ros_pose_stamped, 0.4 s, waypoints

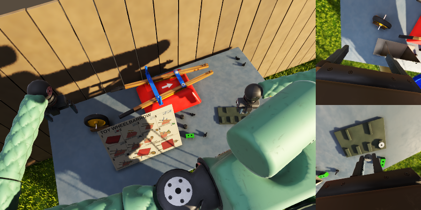R 427 -320 120, 0 0 -100, -38 -93 0, 23. L 627 601 404, 0 0 -100, 0 -100 0, 110. Base. Camera -5 283 1303, 49 -11 -87, -35 -93 -8
right_pose: {position: {x: 0.4268, y: -0.3195, z: 0.1198}, orientation: {x: 0.982, y: -0.191, z: 0.001, w: 0.001}}
right_gripper: {position: 0.0226}
left_pose: {position: {x: 0.6274, y: 0.6013, z: 0.4037}, orientation: {x: 1.000, y: 0.000, z: -0.001, w: 0.000}}
left_gripper: {position: 0.1100}
base: {forward: 0.0000, left: 0.0000, turn_left: 0.000}

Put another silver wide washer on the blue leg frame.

right_pose: {position: {x: 0.4821, y: -0.2842, z: 0.2068}, orientation: {x: 0.954, y: -0.301, z: 0.002, w: 0.002}}
right_gripper: {position: 0.0004}
left_pose: {position: {x: 0.6280, y: 0.6015, z: 0.4033}, orientation: {x: 1.000, y: 0.000, z: -0.001, w: 0.000}}
